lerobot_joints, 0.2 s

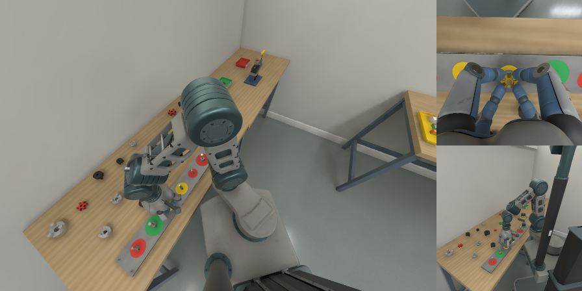R joints -27 -68 2 138 0 40 1, 189 330 41, 0 0 -100, -6 100 0, 26, tips 0 -23 156, 22 0 157, 0 22 157, -23 0 157. Torso joints 578. Base. Head -12 56. Camera 9 148 688, 54 -12 -83, -21 -98 0
{"j1.pos": -26.8, "j2.pos": -67.7, "j3.pos": 2.1, "j4.pos": 138.2, "j5.pos": 0.1, "j6.pos": 39.7, "j7.pos": 1.1, "grip.pos": 16, "thumb_x.pos": 0.0, "thumb_y.pos": -23.1, "thumb_z.pos": 156.2, "index_x.pos": 22.3, "index_y.pos": 0.0, "index_z.pos": 156.5, "middle_x.pos": 0.0, "middle_y.pos": 21.7, "middle_z.pos": 156.7, "ring_x.pos": -22.6, "ring_y.pos": 0.0, "ring_z.pos": 156.6, "t1.pos": 577.9, "forward.pos": 0.0, "left.pos": 0.0, "turn_left.pos": 0.0, "pan.pos": -12.3, "tilt.pos": 56.1}

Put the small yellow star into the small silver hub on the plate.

{"j1.pos": -26.8, "j2.pos": -67.7, "j3.pos": 2.1, "j4.pos": 138.2, "j5.pos": 0.1, "j6.pos": 39.7, "j7.pos": 1.2, "grip.pos": 20, "thumb_x.pos": 0.0, "thumb_y.pos": -26.6, "thumb_z.pos": 156.3, "index_x.pos": 25.8, "index_y.pos": 0.0, "index_z.pos": 156.5, "middle_x.pos": 0.0, "middle_y.pos": 25.3, "middle_z.pos": 156.7, "ring_x.pos": -26.1, "ring_y.pos": 0.0, "ring_z.pos": 156.6, "t1.pos": 577.9, "forward.pos": 0.0, "left.pos": 0.0, "turn_left.pos": 0.0, "pan.pos": -12.1, "tilt.pos": 55.9}
